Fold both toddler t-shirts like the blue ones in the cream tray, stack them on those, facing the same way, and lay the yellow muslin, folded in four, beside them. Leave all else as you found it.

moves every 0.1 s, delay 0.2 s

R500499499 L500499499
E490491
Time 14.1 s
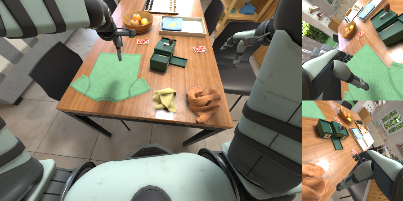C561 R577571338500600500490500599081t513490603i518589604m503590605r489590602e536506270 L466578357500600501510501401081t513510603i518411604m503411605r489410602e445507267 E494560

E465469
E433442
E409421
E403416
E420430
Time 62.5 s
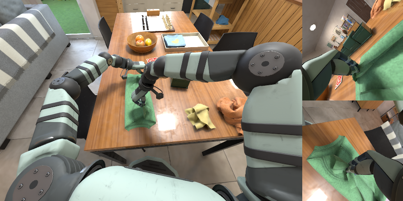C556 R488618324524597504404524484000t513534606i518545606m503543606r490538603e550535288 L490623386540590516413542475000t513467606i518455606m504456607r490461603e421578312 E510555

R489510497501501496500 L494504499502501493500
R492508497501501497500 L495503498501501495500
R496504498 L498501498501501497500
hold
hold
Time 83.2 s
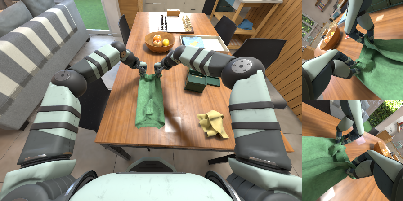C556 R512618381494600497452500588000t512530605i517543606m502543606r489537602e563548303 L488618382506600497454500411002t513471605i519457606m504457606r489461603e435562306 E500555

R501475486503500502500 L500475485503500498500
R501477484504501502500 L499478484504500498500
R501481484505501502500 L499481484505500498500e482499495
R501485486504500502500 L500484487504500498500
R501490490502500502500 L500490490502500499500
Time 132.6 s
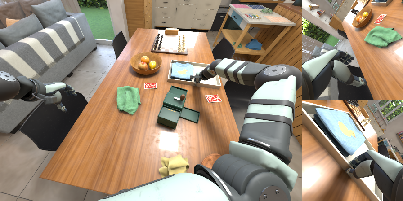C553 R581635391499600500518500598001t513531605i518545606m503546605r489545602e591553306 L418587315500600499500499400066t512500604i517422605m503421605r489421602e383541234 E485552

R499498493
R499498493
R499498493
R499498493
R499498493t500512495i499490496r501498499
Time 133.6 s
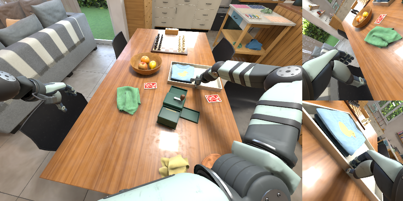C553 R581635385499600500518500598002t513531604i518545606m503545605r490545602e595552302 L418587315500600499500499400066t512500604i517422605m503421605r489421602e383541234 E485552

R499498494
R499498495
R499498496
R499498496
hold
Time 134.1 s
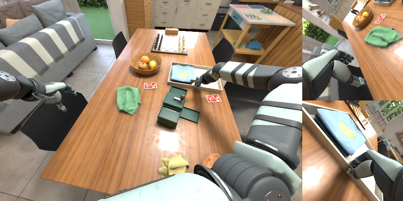C553 R580635383499600500518500598002t512531604i517545606m503545605r489545602e596551301 L418587315500600500500500400066t512500604i517422605m503421605r489421602e383541235 E485552

hold
R500498499
hold
hold
hold
R500497499
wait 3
R500497499t500506498i500495499m500499500
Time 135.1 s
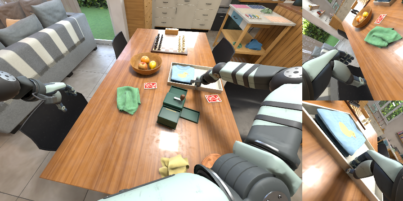C553 R580635383499600500518500598002t512531604i517545606m503545605r490545602e596551301 L418587315500600499500499400066t512500604i517422605m503421605r489421602e383541235 E485552

Rt500501500i500499500m500499500r500499500
R500496500t500499500i500501500m500501500r500501500
R499496500
R499497499500500499500t500500499i500501500m500502500r500502500
Rt500500499i500504500m500502500r500502500
Rt500496500i500506499m500506500r500506500
R500498499t500492500i500512498m500509500r500508500
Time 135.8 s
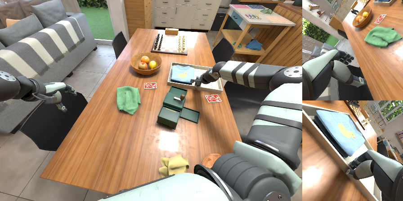C553 R580634383500600500518500598005t512528604i517545606m503547605r489546602e596551301 L418587315500600500500500400066t512500604i517422605m503421605r489421602e383541235 E485552

Rt501489500i500516497m500511500r500512500
R500499499t501489500i500515499m500511500
Ri501509501m500509500r500510500
Rt500497500
R500500498
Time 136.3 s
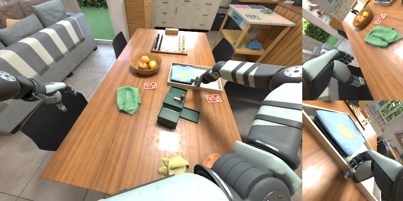C553 R580634383500600500518500598035t513515604i517563605m503562605r489561602e596550301 L418587315500600500500500400066t512500604i517422605m503421605r489421602e383541235 E485552

R500501498
hold
hold
hold
R500488499t500499500i500501500r500501500
R499477500
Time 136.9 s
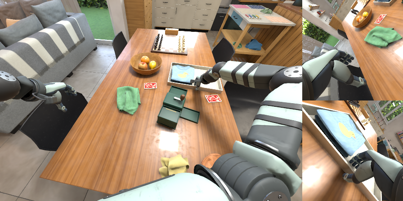C553 R580634383500600500518500598036t513515604i518563605m503564605r489563602e596551301 L418587315500600500500500400066t512500604i517422605m503421605r489421602e384541235 E485552

R498466500
R497460499
R496457498500499500500e499485492
R495458498500498500500
R491458496500497500500
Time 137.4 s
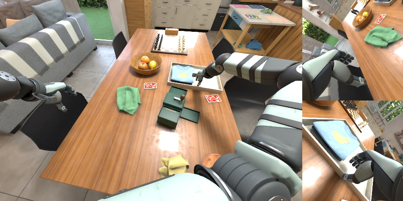C553 R579619383500600500518500598037t513514604i518564605m503564605r489564602e596543297 L418587315500600500500500400066t512500604i517422605m503421605r489421602e384541235 E485552

R485456494500496499500
R479457490500494499500
R475461488500493500500
R473472487500493500500
R471482487500493500500
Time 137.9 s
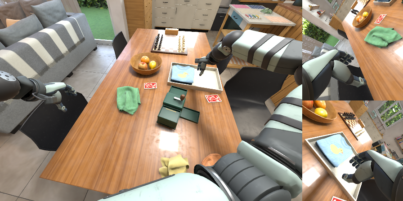C553 R570595380500600500509500600037t513514604i518564605m503564605r489564602e593533292 L418587315500600500500500400066t512500604i517422605m503421605r489421602e384541235 E485552

R470492487500493500500
R467497487500494500500
R465500486499494500500
R462500486499494500500e489496505
R460500485500494500500
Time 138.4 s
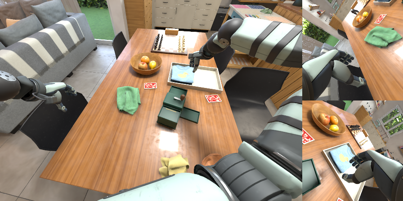C553 R555590374500600500498500600037t513514604i518564605m503564605r489564602e589528291 L418587315500600500500500400066t512500604i517422605m503421605r489421602e384541235 E485552

R458500485500493500500
R457499484500493500500
R457500484500494501500
R458500484500494501500
R458500483500494500500
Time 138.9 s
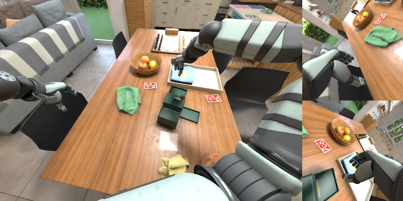C553 R533590367500600500486500599037t513514604i518564605m503564605r489564602e580525294 L418587315500600500500500400066t512500604i517422605m503421605r489421602e384541235 E485552

R459499482500494500500
R461499482500495500500
R463500482500495500500e478497505
R465502481500495500500
R465506478500495501500
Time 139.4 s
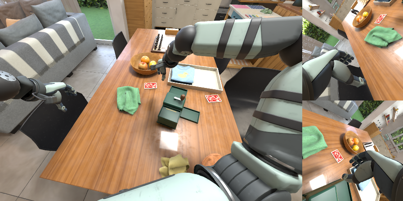C553 R510590358500600500476500597037t513514604i518564605m503564605r489564602e568521296 L418587315500600500500500400066t512500604i517422605m503421605r489421602e384541235 E485552

R463509475500494500500
R463514473500494500500
R463518472500494500500
R466522472499495500500
R468524474500495501500
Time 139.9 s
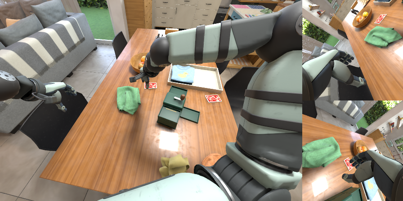C553 R490595346500600501466500594037t513514604i518564605m503564605r489564602e554519297 L418587315500600500500500400066t512500604i517422605m503421605r489421602e384541235 E485552

R473526477500496501500
R479527482500497500500
R486529488500498500500e479515512
R492531493
R497532496
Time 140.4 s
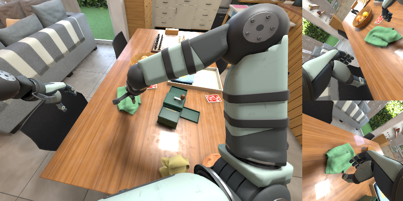C553 R475609334501600500459500591037t513514604i518564605m503564605r489564602e540524301 L418587315500600500500500400066t512500604i517422605m503421605r489421602e384541235 E485552

R499532498
R500527499
R501520499
R501510499
R501503499
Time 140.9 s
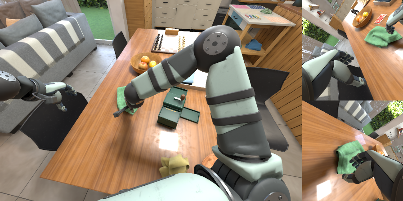C553 R473625333500600500458500591037t513514604i518564605m503564605r489564602e533532306 L418587315500600500500500400066t512500604i517422605m503421605r489421602e384541235 E485552

hold
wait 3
R502499500
R502499501
hold
R502499500
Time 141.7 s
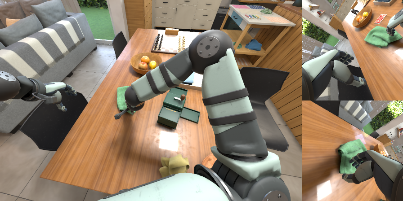C553 R473627333500600500458500591037t513514604i518564605m503564605r489564602e533533306 L418587315500600500500500400066t512500604i517422605m503421605r489421602e384541235 E485552

hold
R501499499
R501501499
R501505499
R501509500
R500512501499499501500
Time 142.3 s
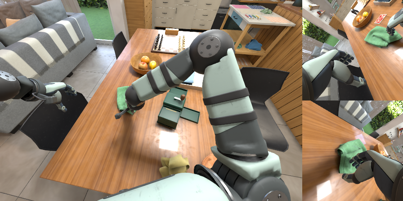C553 R473627333500600500458500591037t513514604i518564605m503564605r489564602e533533306 L418587315500600500500500400066t512500604i517422605m503421605r489421602e384541235 E485552

R500513501
R501513500
R501511499
R501508499
R501505500
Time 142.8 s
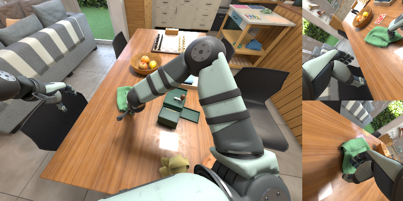C553 R473634334500600499457500591037t513514604i518564605m503564605r489564602e531537309 L418587315500600500500500400066t512500604i517422605m503421605r489421602e384541235 E485552

hold
hold
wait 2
R501501499
R501502499
R501502499
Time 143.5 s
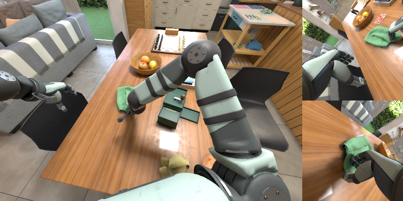C553 R473636334500600500457500590037t513514604i518564605m503564605r489564602e531539309 L418587315500600500500500400066t512500604i517422605m503421605r489421602e384541235 E485552

R501502499
R501503499
Rm501501500
R501503499
hold
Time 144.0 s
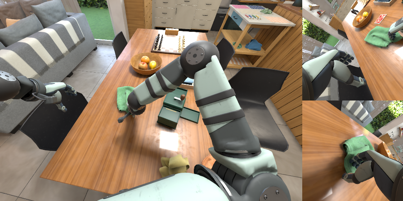C553 R473637334499600500458500591037t513514604i518564605m504563605r489564602e530539310 L418587315500600500500500400066t512500604i517422605m503421605r489421602e384541235 E485552

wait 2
R501502499m500502501
hold
Rm500501501r500499500
Rt500504500i500496500m500497500r500496500
R501502500t500505500i500495500m500495500r500495500
Rt500505500r500495500
R501502500t500504500i500495500m500495500r500495500
Rt500504500i500495500m500496500r500495500
R501502500t500504500i500495500m500496500r500495500
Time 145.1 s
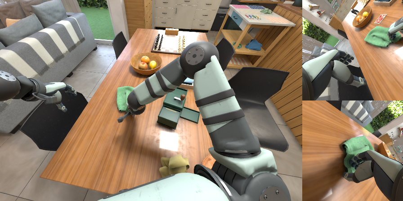C553 R473637335499600500458499591028t513519604i518560605m503559605r489559602e530539310 L418587315500600500500500400066t512500604i517422605m503421605r489421602e384541235 E485552

Rt500504500i500495500m500496500r500495500
Rt500504500i500495500m500496500r500495500
R501503499t500504500i500495500m500496500r500494500
R501502500t500504500i500495500m500496500r500494500
Rt500505500i500495500m500496500r500494500
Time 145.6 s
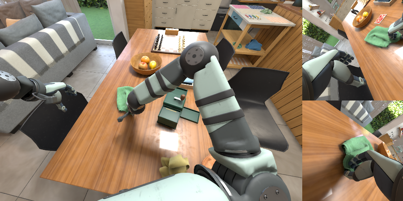C553 R472637335499600500458499591016t513524605i518554605m503553605r489551602e530540310 L418587315500600500500500400066t512500604i517422605m503421605r489421602e384541235 E485552

R501502500t500505500i500495500m500496500r500494500
Rt500505500i500494500m500496500r500494500
Rt500505500i500494500m500496500r500494500
R502503499t500505500i500494500m500496500r500494499
Rt500506500i500493499m500495500
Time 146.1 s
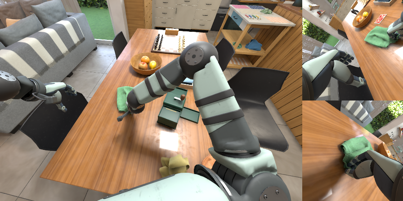C553 R472637336499600500458500591003t513531605i518546606m503547605r489541603e530540310 L418587315500600500500500400066t512500604i517422605m503421605r489421602e384541235 E485552

R502502499t500507500i500493498m500495500
Rt500508499i500497499m500495500
Rt500504498m500494499
Rt500508498i499497499m500499499
Rt502522492i498488496m500495497
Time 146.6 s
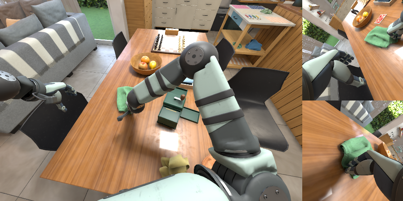C553 R472637336499600500457500591000t513531606i518544606m503543606r489538602e530540310 L418587315500600500500500400066t512500604i517422605m503421605r489421602e384541235 E485552

Rt504536483i498481491m501492495
Rt506542475i498476487m501489493
hold
hold
hold
hold
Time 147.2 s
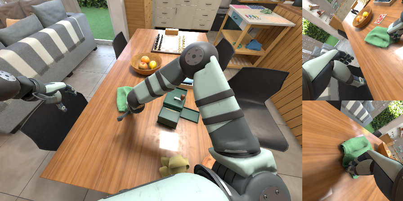C553 R472637336500600500457500590000t513534606i518543606m506543605r489538602e530540310 L418587315500600500500500400066t512500604i517422605m503421605r489421602e384541235 E485552

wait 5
R502496500500501500500
R503491501500502500500
R504485502500503500500
R505482503500504500500
R506481505501505500500
R508482506501506499500
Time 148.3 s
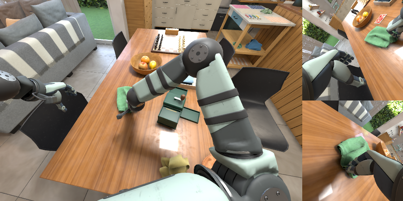C553 R473631337499600500462500593000t513534606i518543606m506543605r489538602e532536308 L418587315500600500500500400066t512500604i517422605m503421605r489421602e384541235 E485552

R510484508500507499500
R511486511500509500500
R513487513500510500500
R514487514500510500500
R512487514500510500500
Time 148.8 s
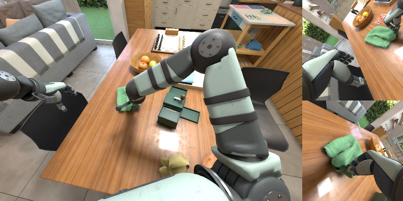C553 R478624342500600500475500597000t513534605i518543606m506543605r489538602e534532306 L418587315500600500500500400066t512500604i517422605m503421605r489421602e384541235 E485552

R511489515500510500500
R507489516500509500500
R504489516501508500500
R501489516501506500500
R500490517500505500500
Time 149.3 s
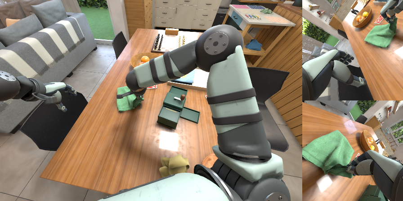C553 R483618350500600500492500600000t513535605i518543606m506543605r489538602e535530305 L418587315500600500500500400066t512500604i517422605m503421605r489421602e384541235 E485552

R500491516500504500500
R500493515500504500500
R500494512
R499496508500502500500
R500497504
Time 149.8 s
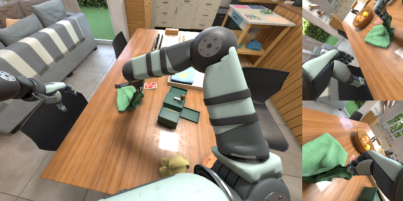C553 R482613359500600500499500600000t513535605i518542605m506543605r489538602e533531305 L418587315500600500500500400066t512500604i517422605m503421605r489421602e384541235 E485552

R501499501
hold
hold
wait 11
R501499499500496500500
R501500498501493500500
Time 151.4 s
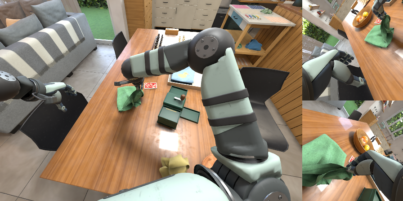C553 R482613360500600500500500600000t512536605i518541605m506544605r489538602e532531305 L418587315500600500500500400066t512500604i517422605m503421605r489421602e384541235 E485552

R502501497501489501500
R501502496500487501500
R501502496500486500500e516503506
R501503496500485500500e516503506
R501504496500485501500
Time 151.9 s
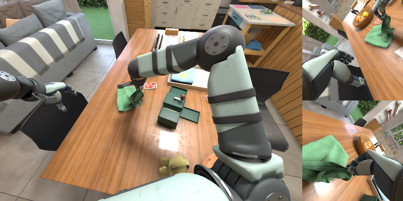C553 R482614359500600500478500598000t512536605i518541605m506544605r489538602e538531306 L418587315500600500500500400066t512500604i517422605m503421605r489421602e384541235 E485552

R502505496500486501500
R501506494500486500500
R501506494500485500500
R501506494500485500500
R502507495500486501500
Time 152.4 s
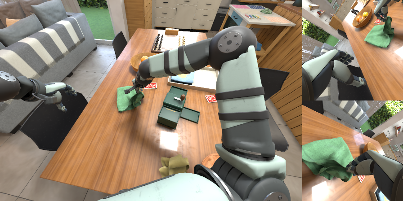C553 R482617356500600500455500589000t512536605i518541605m506544605r489538602e546532308 L418587315500600500500500400066t512500604i517422605m503421605r489421602e384541235 E485552

R501508494500486501500
R501508493500485500500
R500510493500485500500
R500512492500485500500
R500514492500486500500
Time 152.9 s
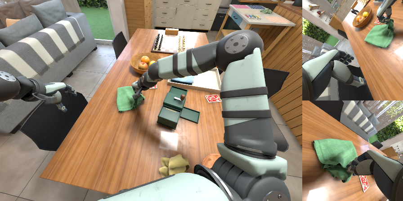C553 R482622354500600501433499574000t512536605i518541605m506544605r489538602e552535310 L418587315500600500500500400066t512500604i517422605m503421605r489421602e384541235 E485552

R499515491500486500500
R499515491500487501500
R500514492500488501500
R500512494500491500500
R500508496500493500500
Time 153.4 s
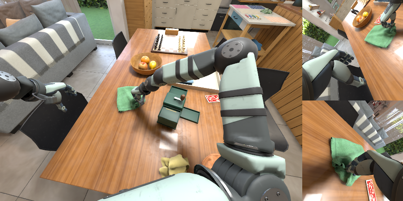C553 R481630350500600501417499555000t512536605i518541605m506544605r489538602e554540313 L418587315500600500500500400066t512500604i517422605m503421605r489421602e384541235 E485552

R500504497
hold
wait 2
R501498499t505533481i498483491m498490495r500503501
R501497499t502511494i500502499m498503499r499511502
R501497499t501484500i500521501m499517501r499527502
